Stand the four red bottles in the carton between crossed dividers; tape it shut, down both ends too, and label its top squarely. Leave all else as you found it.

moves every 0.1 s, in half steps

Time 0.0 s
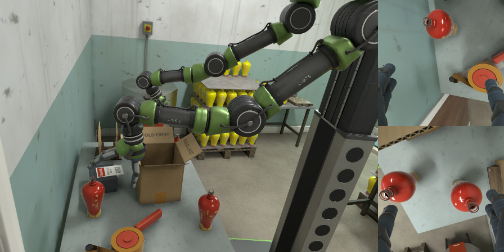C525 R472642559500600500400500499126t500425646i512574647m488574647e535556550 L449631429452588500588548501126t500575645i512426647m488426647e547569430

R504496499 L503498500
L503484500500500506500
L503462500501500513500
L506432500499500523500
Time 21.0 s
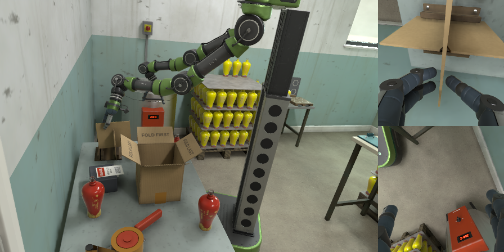C525 R452658691500600500402500518126t500425646i512574647m488574647e512572670 L404653565465594501522509403013t500516645i512485646m488485646e501583557

L503498497
hold
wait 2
R498504483501504504500t500504500i500496500m500496500 Lt500496500i500504500m500504500
R493512466501510510500t500512500i500488500m500488500 L503500500t500495500m500505500
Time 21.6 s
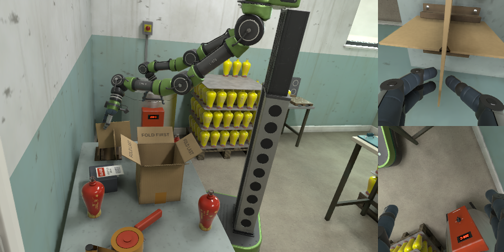C525 R451658690499600500402499519126t500428646i512571647m488571647e512572670 L404653565465594501522509403010t500514646i512487646m488487647e501583557

R486522443502516514500 Lt500495500i500505500
R483528427502520520500t500511499i500490499m500490499 Lt500495500i500505500m500505500
R479530414503524521500t500511499i500489499m500489499 L503498497t500495500i500505500m500505500
R482532403502526523500t500511500i500489500m500489500 Lt500495500i500505500m500505500
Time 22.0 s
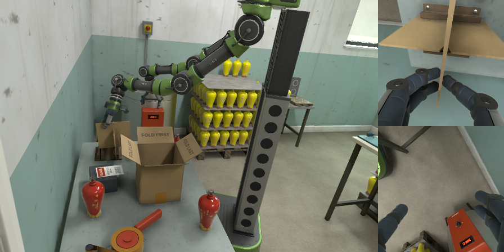C525 R448663679489599502405489530095t500443645i512555646m488555646e517579664 L404653565465594501522509403000t500509646i512492647m488491647e501583557

R488530397502528523500t500512500i500488500m500488500 Lt500498499i500500499m500501499
R496526394499530523500t500513500i500487500m500487500 L501496499t500490495i500506497m500507497
R506520393497530521500t500512500i500488500m500488500 L501478499t500482490i500513493m500513493
R514514393498530518500t500512500i500488500m500488500 L501454499t500478487i500518491m500518491
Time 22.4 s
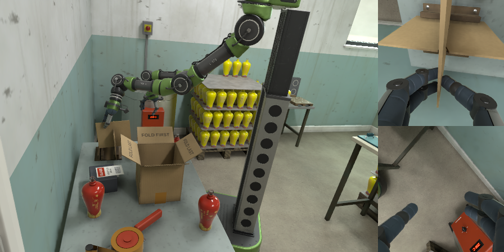C525 R446667662478597505414478545066t500458645i512541646m488541646e526589656 L403652565465594501522509403000t500507645i512492646m488492646e501583557

R525508394496528517500t500512500i500488500m500488500 L504436496
R534504397496526514500t500501500i500499500m500499500 L506424489499502501500
R543498399495526512500t500507499i500494499m500494499 L508410474499504501500t500480489
R549494402495524510500t500504500i500497500m500497500 L508394455499508501500
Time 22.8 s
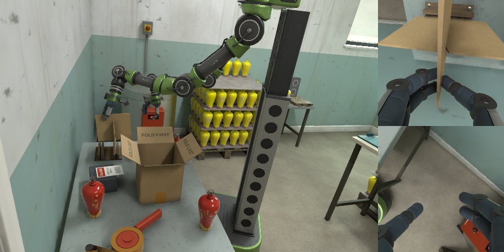C525 R452668645472596508424473558049t500467645i512533646m488533646e538598649 L404640562465594501521509403000t500506644i512492646m488492646e503585556

R554488405497522508500t500505500i500495500m500495500 L512382441501510501500
R559484407497520508500t500502500i500499500m500499500 L511374434500512503500
R561478410497518508500t500511498i500491499m500491499 L512370430500512503500
R564476413497516508500t500501500i500498500m500498500 L514370428499512501500
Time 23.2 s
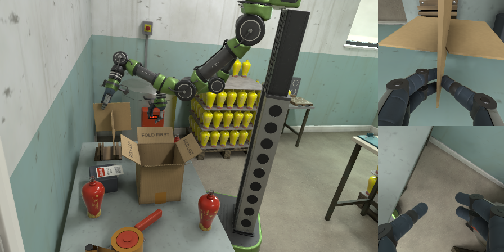C525 R461665630468594510432470567036t500474644i512527646m488527646e551604644 L406620552464593503514509401000t500506644i512492646m488492646e506588551

R564472416498516507500t500507498i500494499m500494499 L521372425499510501500
R562468417498514507500t500496501i500502501m500502501 L531378424499512501500
R561466415495512507500t500496501 L545386419500512503500
R558464415494512508500 L560396414498512504500
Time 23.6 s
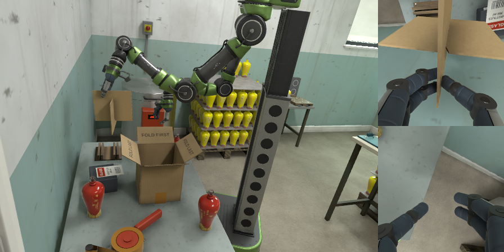C525 R471660616465593511439469573039t500472645i512528647m488528647e563607642 L410600539463593506508509401000t500506644i512492646m488492646e505588546

R556464412491510508500 L575408410497514508500
R553464412490510507500 L588422410494516511500
R549464410488508505500 L600436410492518512500
R546464410487508506500 L609452412491516511500
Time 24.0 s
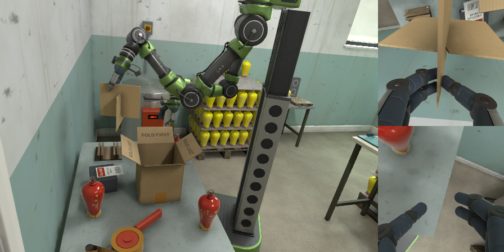C525 R479655602462592508444470578041t500471645i512528647m488528647e570608642 L424587524458590506498506400000t500506644i512492646m488492646e511593539

R543466407484506506500 L616470417493514507500
R543466407483506505500 L622488420494512505500
R543468407480504502500 L627504426497510503500
R543468407479504500500 L630516429499510499500
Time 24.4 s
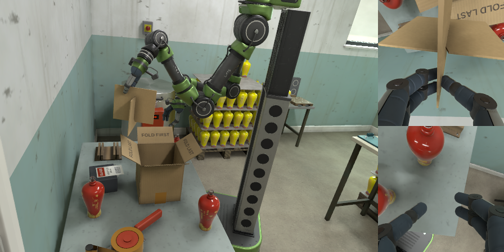C525 R486649586460592501448476582041t500471645i512528647m488528647e573609641 L444586511455589507491503400000t500506644i512492646m488492646e524600533

R546470408477504499500 L631522433503508494500
R546470408477504499500 L629526434505508493500
R547472409478504496500 L619540441506506492500
R546472410476504495500 L603554450506506492500
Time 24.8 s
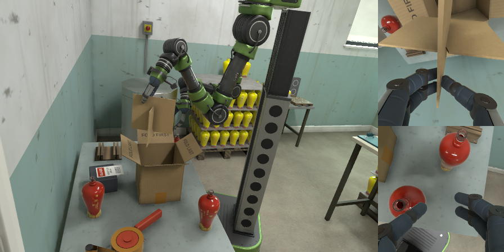C525 R493645571461592491450487585041t500470645i512528647m488528647e575609640 L464591501459590511487506401000t500506644i512492646m488492646e539606530

R547474415476504495500 L571564465505504493500
R544482423478502493500 L539562484
R534502442483502496500 L517546495
R522520464489500497500
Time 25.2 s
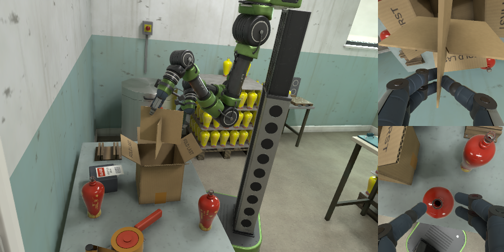C525 R499643559464592482451498587041t500470645i512528647m488528647e575609639 L471600497461591514486508401000t500506644i512492646m488492646e551608532

R512524484 Lt500481490m500518491
L501500501
hold
hold
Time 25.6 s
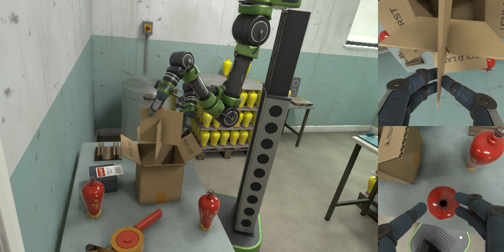C525 R500645557465591480451500587041t500470645i512528647m488528647e576609639 L471601497461591513486508401000t500507645i512492646m488492646e552608533

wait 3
R503498503 L503496503
hold
hold
L503498503
hold
L503498503
hold
L504508502
L506526500503500500500
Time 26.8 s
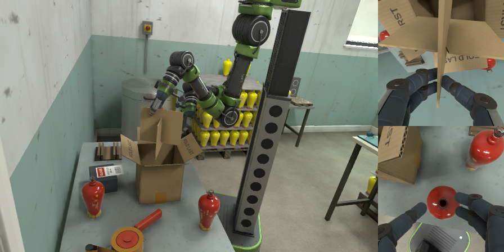C525 R500645557465591480451500587041t500470645i512528647m488528647e576609640 L471601497461591513486508401000t500507645i512492646m488492646e552609533

L507544502
R504498502 L506552500504500502500
L506560500501496501500
L504568499501490501500
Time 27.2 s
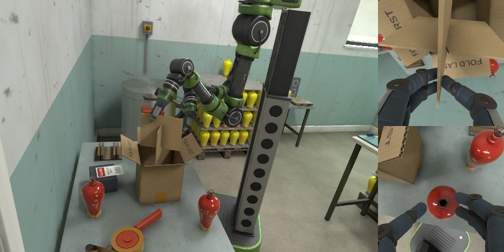C525 R500645557465591480451500587041t500470645i512528647m488528647e576609640 L471609497461591515486510402000t500507645i512492646m488492646e558609535

R501498501 L503578497500484500500
L503586494500478500500
L503592494500474500500
L505598493500472500500
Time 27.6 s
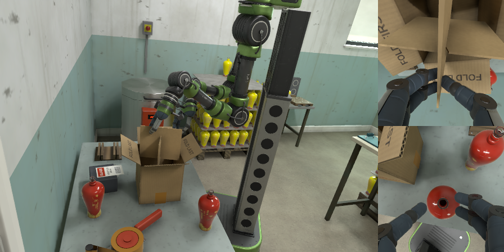C525 R500645557465591480451500587041t500470645i512528647m488528647e576609640 L472623496459591511497511401000t500507645i512492646m488492646e565609539

L505598493499470501500
L505598493499470501500
L504592496500472500500
L504584496500476500500
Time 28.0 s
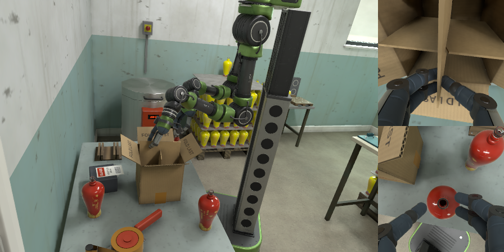C525 R500645557465591480451500587041t500470645i512528647m488528647e576609640 L472639495458591504513511401000t500507645i512492646m488492646e571609541

L503574497499482499500
L503562497
L503552500
L503546500
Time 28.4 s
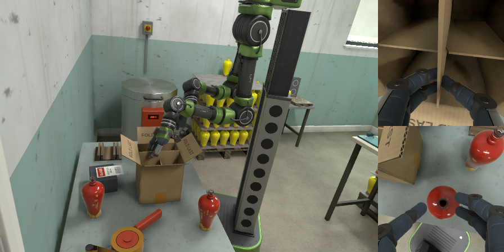C525 R500645557465591480451500587041t500470645i512528647m488528647e576609640 L472650494458591500521510403000t500507645i512492646m488492646e572609541

L501544501
L501544501
L503546503
L503548503
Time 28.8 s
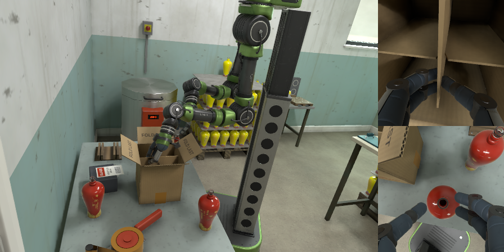C525 R500645557465591480451500587041t500470645i512528647m488528647e576609640 L472657494458591500521510403000t500507645i512493646m488492646e572609541

L504540502
hold
L503510500
hold
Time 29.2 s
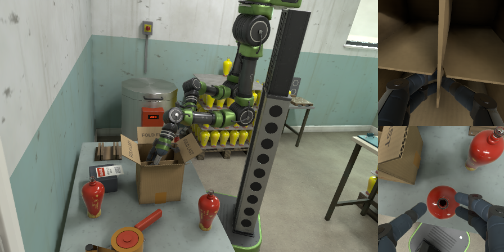C525 R500645557465591480451500587041t500470645i512528647m488528647e576609640 L472662494458591500521510403000t500506645i512493646m488492646e573609541

hold
R500516500t500504500i500495500m500495500 Lt500486493i500514493m500514493
R500534500t500505500 L501494501t500495498i500505498m500505498
R499546499500502500500t500505500i500494500m500494500 L501470501t500501500i500499500m500499500
